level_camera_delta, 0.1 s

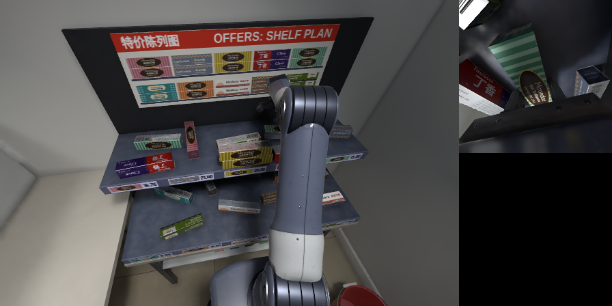R 243 523 634, 31 95 1, 0 -1 100, 45. Base. Head -10 46. Camera 840, 0 72 70, 100 0 0

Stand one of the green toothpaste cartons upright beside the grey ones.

R498478497506504518490
